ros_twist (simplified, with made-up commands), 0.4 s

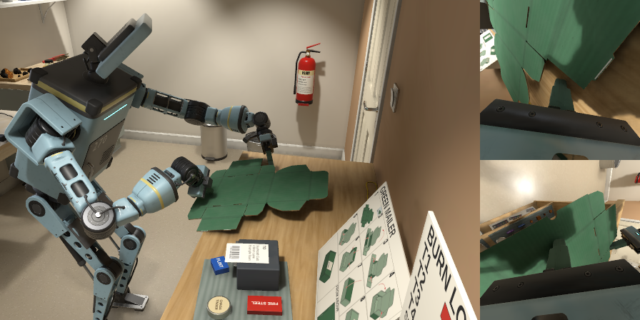R 523 -24 848, 21 63 -74, 0 76 65, 0. L 724 214 859, 32 -67 -66, 1 70 -71, 0. Base. Camera 892 -1217 1605, -19 87 -45, 98 21 0

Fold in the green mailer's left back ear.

right_twist: {linear: {x: 0.003, y: 0.000, z: -0.015}, angular: {x: 0.00, y: 0.00, z: 0.00}}
right_gripper: {position: 0.000}
left_twist: {linear: {x: 0.000, y: -0.055, z: -0.006}, angular: {x: 0.00, y: 0.00, z: 0.00}}
left_gripper: {position: 0.000}
cmd_vel: {linear: {x: 0.000, y: 0.000}, angular: {z: 0.000}}
